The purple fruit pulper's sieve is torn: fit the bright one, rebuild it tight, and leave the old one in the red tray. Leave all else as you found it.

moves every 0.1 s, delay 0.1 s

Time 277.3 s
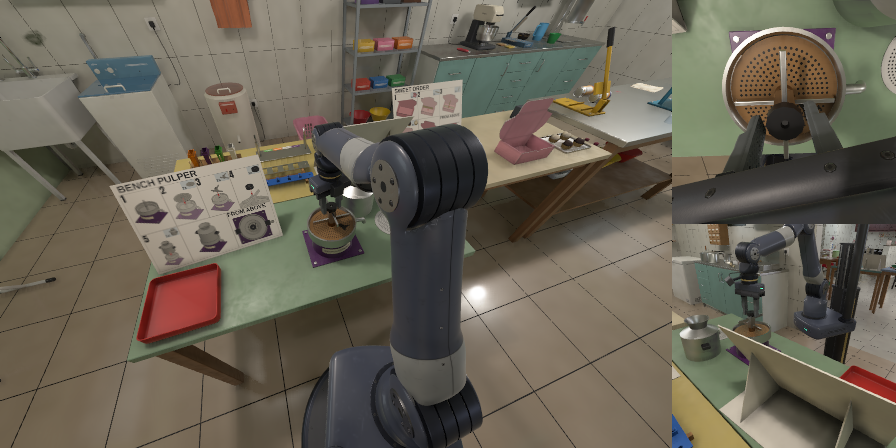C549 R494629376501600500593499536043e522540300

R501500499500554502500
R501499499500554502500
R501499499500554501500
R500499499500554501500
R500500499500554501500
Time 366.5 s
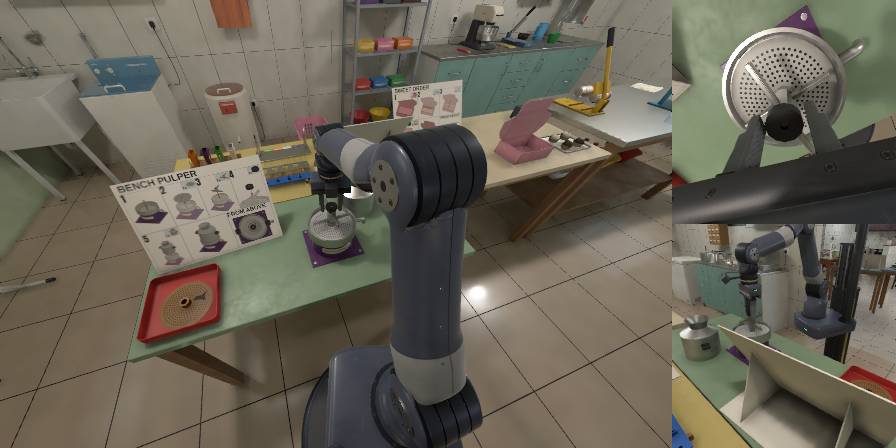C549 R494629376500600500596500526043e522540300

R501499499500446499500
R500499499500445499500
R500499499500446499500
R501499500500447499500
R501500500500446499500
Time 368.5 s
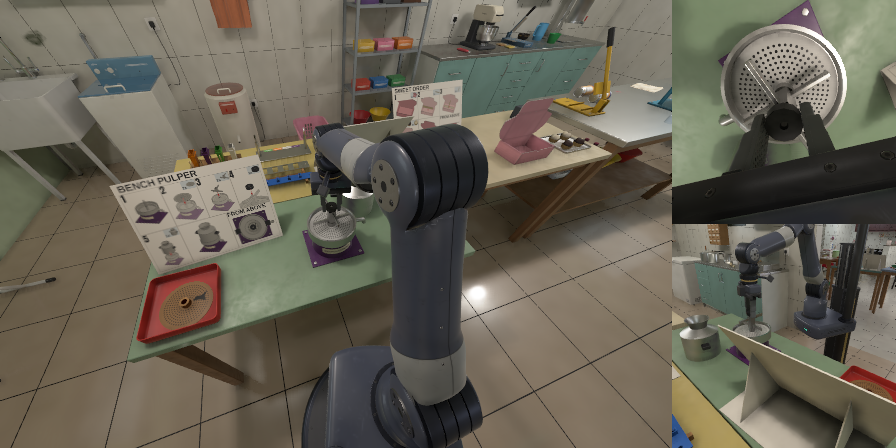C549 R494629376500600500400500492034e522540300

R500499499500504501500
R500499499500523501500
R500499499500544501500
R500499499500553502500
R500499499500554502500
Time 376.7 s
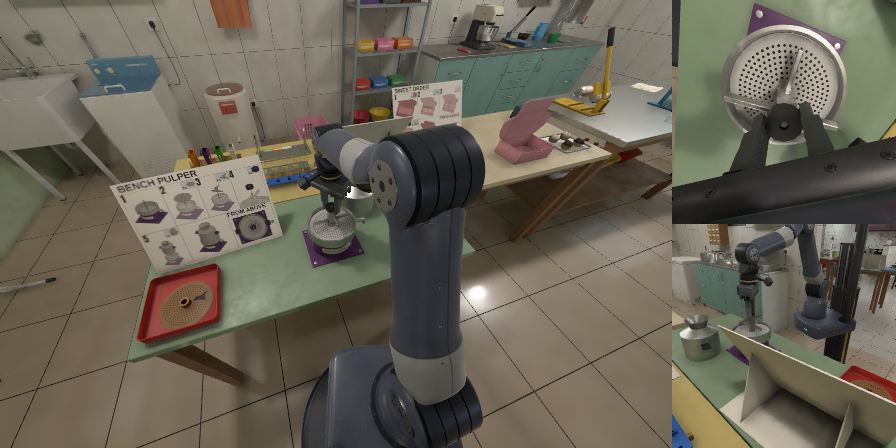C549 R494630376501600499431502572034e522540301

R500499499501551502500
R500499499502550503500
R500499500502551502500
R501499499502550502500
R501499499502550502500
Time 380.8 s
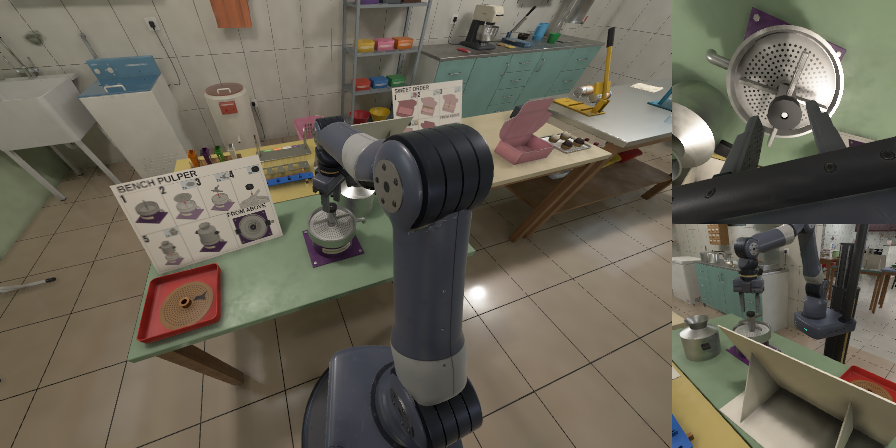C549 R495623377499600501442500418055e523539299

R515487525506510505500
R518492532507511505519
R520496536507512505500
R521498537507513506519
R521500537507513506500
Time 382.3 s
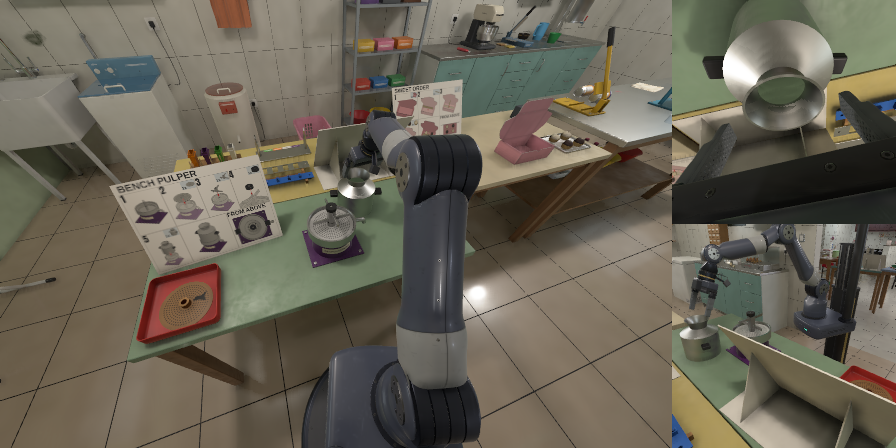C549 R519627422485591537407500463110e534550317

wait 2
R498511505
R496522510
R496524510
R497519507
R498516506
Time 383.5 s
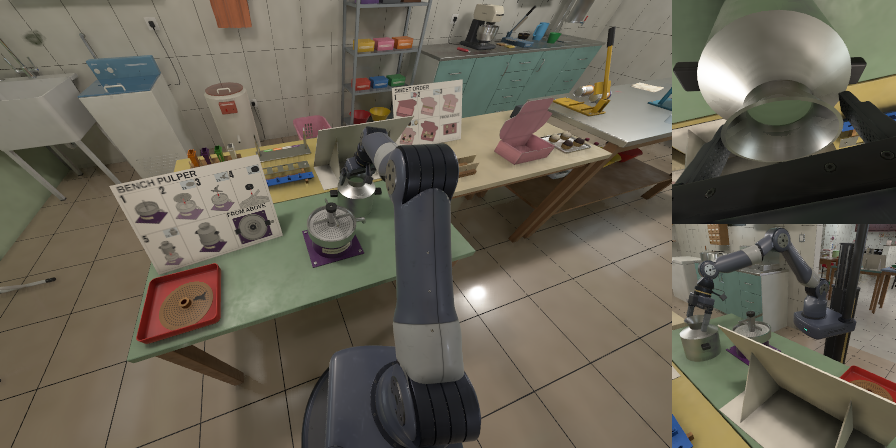C549 R517641428485591537407500463110e532558325

hold
hold
hold
hold
hold
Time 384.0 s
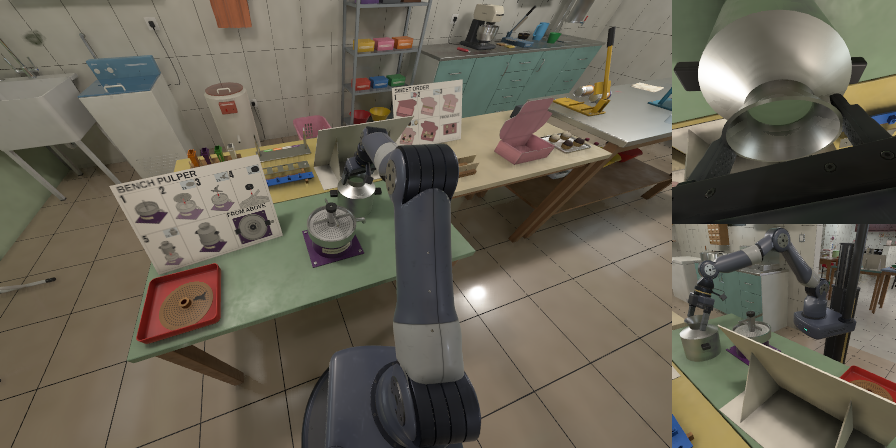C549 R517641428485592537407500463093e532558325

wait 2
R500485498
R500471497500499500500
R499455496501497500500
R499446494501496500500
R497443491501497500500
R495445486500497500500
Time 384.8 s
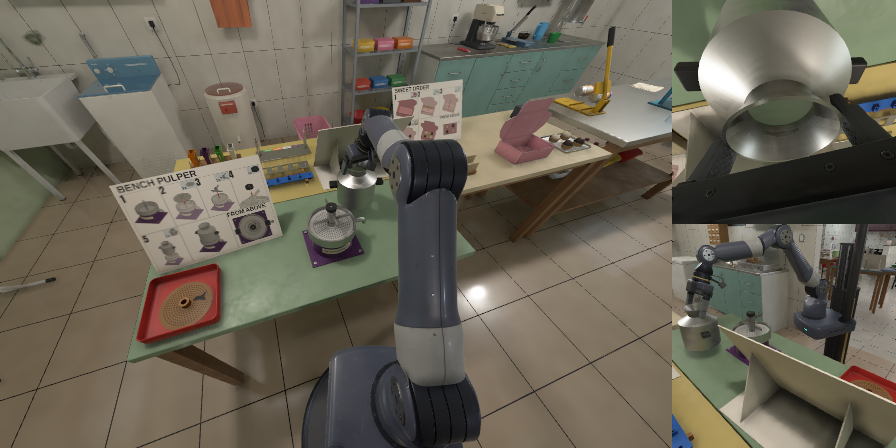C549 R516622426483592537409500459093e533552319

R492446481500496500500
R490450477500496500500
R487454471501496500500
R484458465501496500500
R482466459500496500500
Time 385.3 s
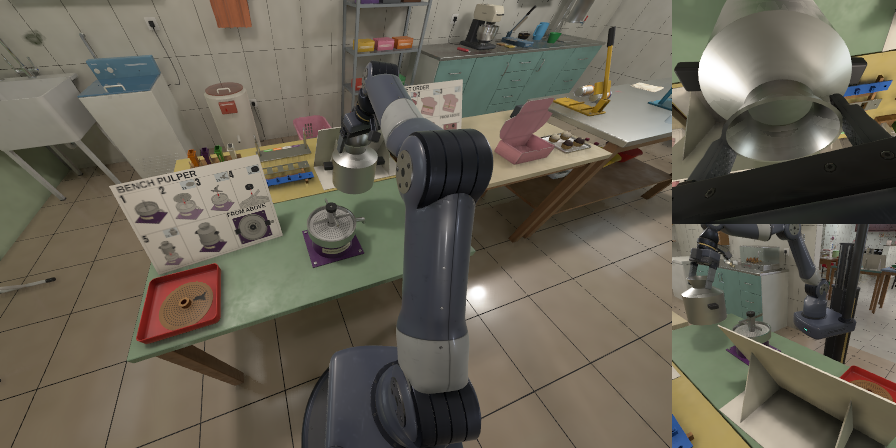C549 R510596414481591536412500452093e532542306

R481474456500496500500
R478482452500496500500
R477489451500496500500
R479499454500496500500
R482506458499496500500
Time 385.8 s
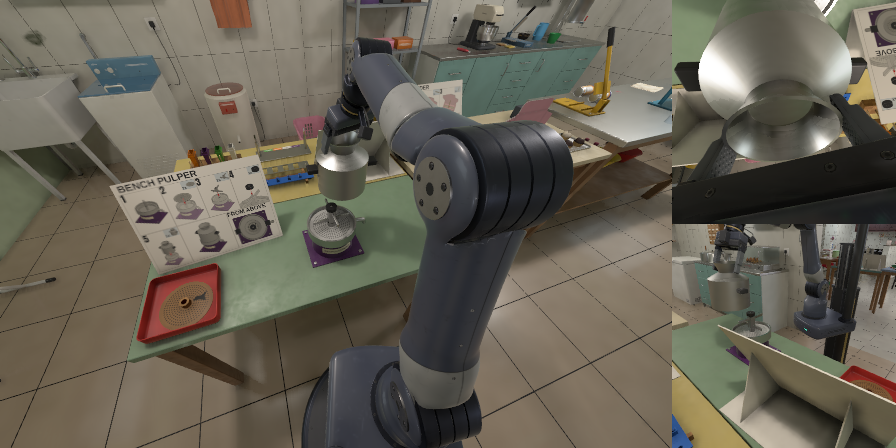C549 R498586390478591535416500446093e531532284

R487511468499497500500
R492515481500498500500
R497520491
R499524497
R501528499
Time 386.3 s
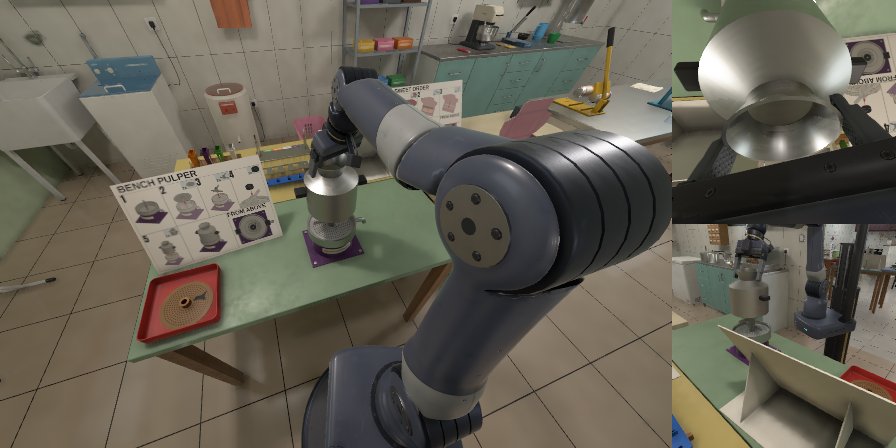C549 R493595378477591533418500443093e531530277

R501529499
R501524499
R501518499
R502508499
hold
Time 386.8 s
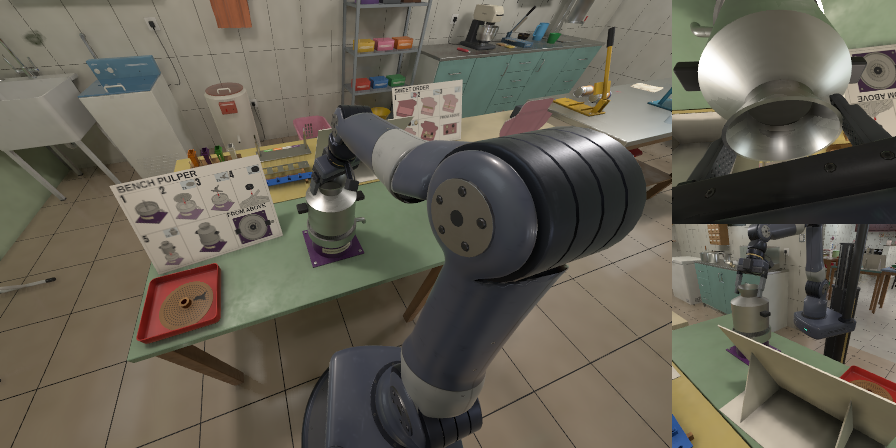C549 R492609378477592533418500443093e531531280

hold
hold
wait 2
R501500499
R500505499
R500507498
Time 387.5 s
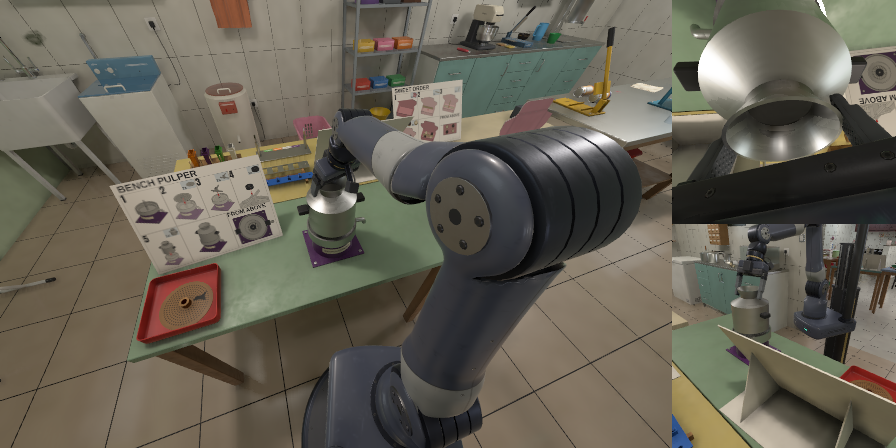C549 R493610378477591533418500443093e531531280

R501507498
R501506499
R501506499
R501504499
hold
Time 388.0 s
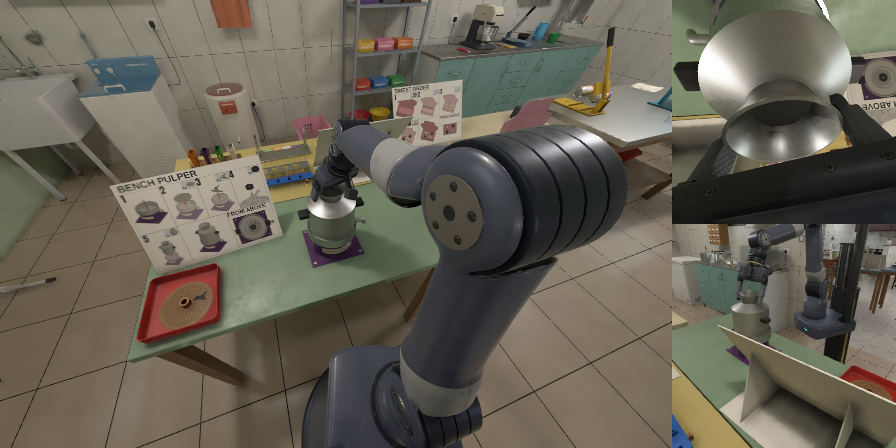C549 R492614378477591533418500443093e530531281

hold
R501501499500500500517
R501500499
hold
hold
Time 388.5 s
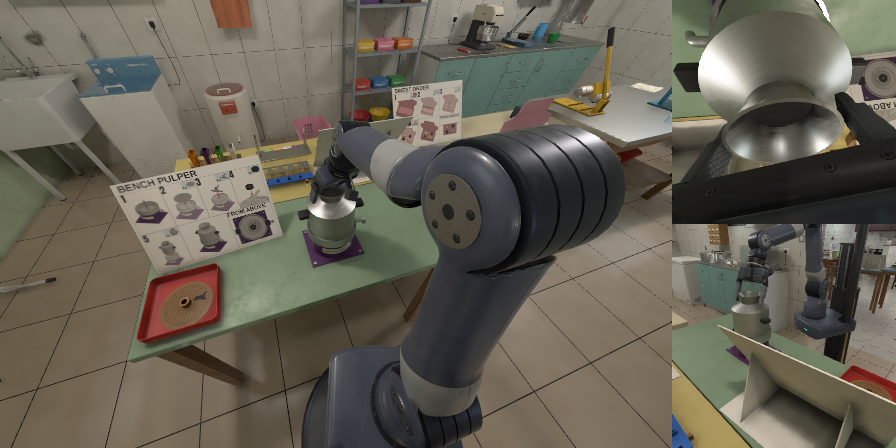C549 R493615378477591533418500443110e530531282

hold
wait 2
R503489496
R506477492
R509468488
R510464486
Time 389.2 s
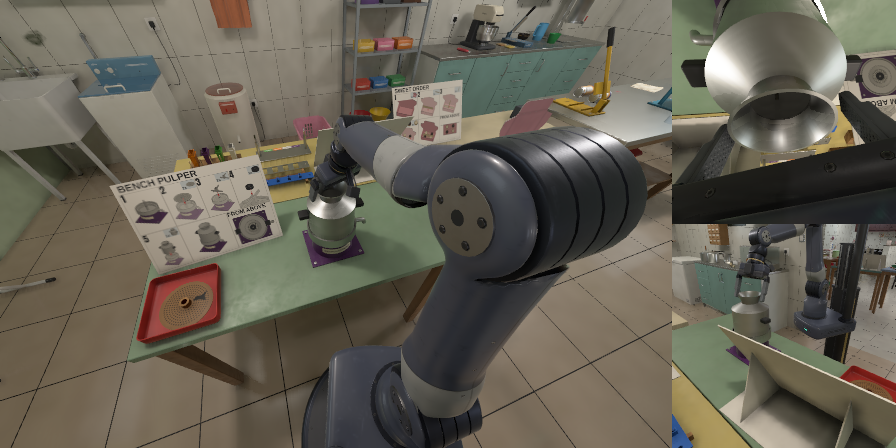C549 R494608376477591533418500443110e532530276

R510462485
R510464486
R508473490
R506482493
R503491496
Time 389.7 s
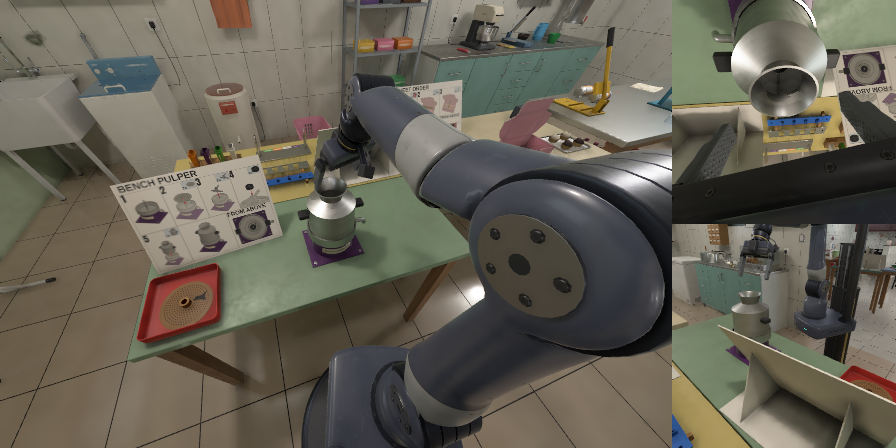C549 R501589370476591533419500442110e539526268

hold
hold
hold
hold
hold
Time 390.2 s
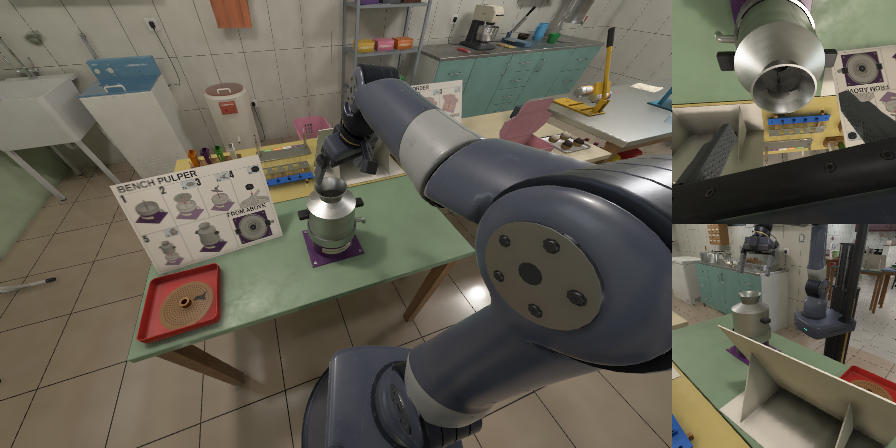C549 R502587369476591533419500442110e539526268

hold
hold
hold
hold
hold
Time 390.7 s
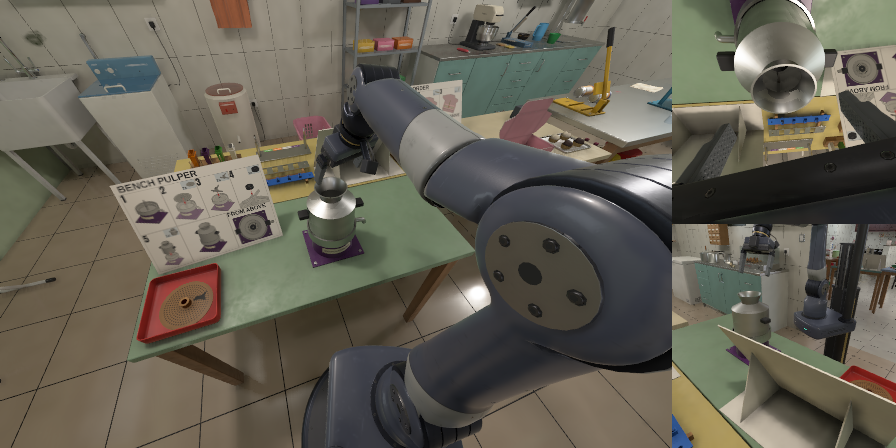C549 R502587369476591533419500442110e539526268

done
